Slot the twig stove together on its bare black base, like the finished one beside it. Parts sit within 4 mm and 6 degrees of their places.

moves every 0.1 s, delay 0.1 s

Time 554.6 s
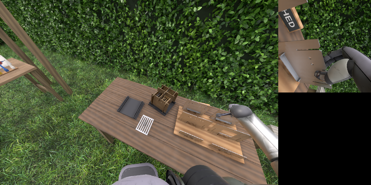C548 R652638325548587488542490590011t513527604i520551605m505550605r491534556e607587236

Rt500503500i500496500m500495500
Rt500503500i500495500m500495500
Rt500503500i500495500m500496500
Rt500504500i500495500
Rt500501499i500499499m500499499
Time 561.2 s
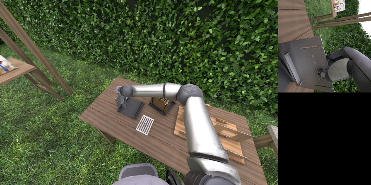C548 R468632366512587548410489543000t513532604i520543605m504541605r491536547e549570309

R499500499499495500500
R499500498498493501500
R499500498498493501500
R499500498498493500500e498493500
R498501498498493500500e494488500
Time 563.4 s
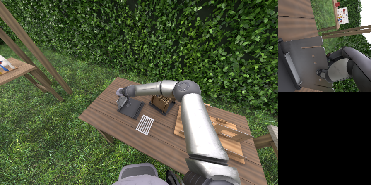C548 R468639366504590544404491527000t512531604i520544605m504542605r491536547e544565309

R499488499t499497500i500504500m500504500e493482497
R502480498t500492500i500510500m499511500r500499502e493471494
R512470497500501501500t500492500i500511500m500513500r500499504e501462490
R525466495499503502500m501511500r500499504
R542470493498508505500i500505500r500499505
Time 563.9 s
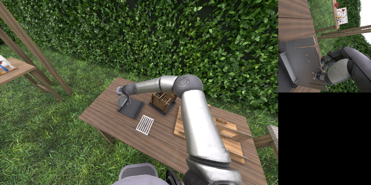C548 R469633366503590544404491527017t512524604i520553605m503552605r491536549e542556307

R554478492496513507500m501502500r500499504
R559485491496517509500m501501500r500499504
R559489491495520510500
R557492491495521511500e563517477
R557493491495521511500e558518473
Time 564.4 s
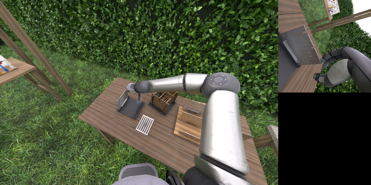C548 R490624363502592539412483545025t512521604i520558605m505558605r491534555e564552300

R557494491495520511500e553517470
R557494492495520510500e548515467
R557495492495520510500
R557496492495521510500
R557497491495521511500
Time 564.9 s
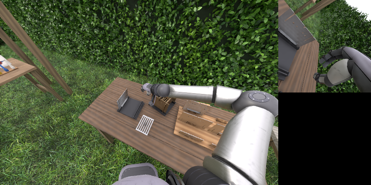C548 R514622359497595532434474570025t512521604i520558605m505558605r491534555e587559288

R557497491495520511500
R557497491495520511500
R557497492495520510500
R557498491494521510500
R557499491494521510500
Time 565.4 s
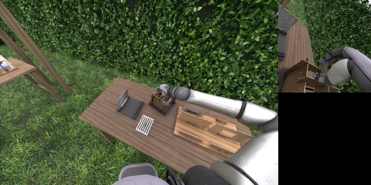C548 R539621356491596527462471588025t512521604i520558605m505558605r491534555e601565270

R557499491495521511500
R557500492495520511500
R557500492495520511500
R557500492495520510500
R557501492495521510500
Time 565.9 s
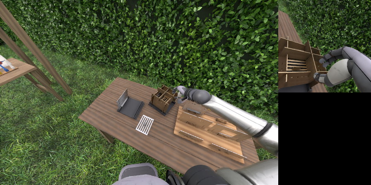C548 R563621352483596524495475597025t512521604i520558605m505558605r491534555e607575253

R557502491495521510500
R558503491495521511500
R558504491495520510500e500511481
R559506491495518509500e500506485
R559509491496514507500e500503488
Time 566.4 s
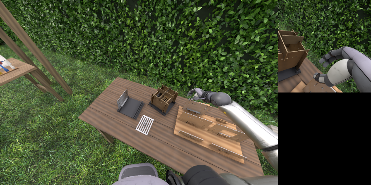C548 R588622348474594523528484595025t512521604i520558605m505558605r491534555e608583242

R548513493498509504500
R533515495499505502500
R517512497
hold
hold
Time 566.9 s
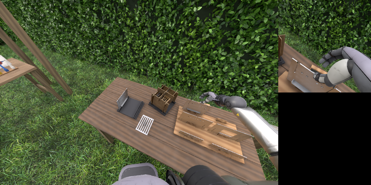C548 R607627345471593524542490590025t512521604i520558605m505558605r491534555e607584239

R499500500
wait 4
R498500501
hold
R498500501
hold
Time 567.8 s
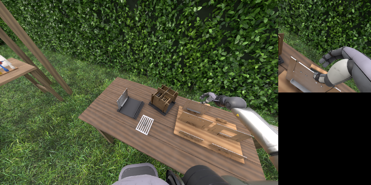C548 R607627346471593524542490590025t512521604i520558605m505558605r491534555e608584239

hold
R497506499t500503500i500497500m500496500
R497513499t500504500
R497520499i500497500m500495500
R498522499t500503500i500497500m500495500
R499520499t500503500i500497500m500495500
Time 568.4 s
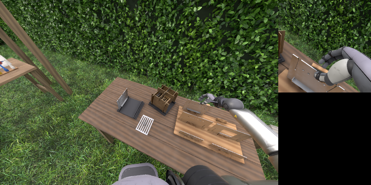C548 R606631346471593524542490590018t513524604i520555605m505554605r491534555e608584239

R499515500i500497500m500495500
R499509500t500503500i500497500m500495500
Ri500496500m500495500
Rt500503500m500495500
Rt500503500i500496500m500495500
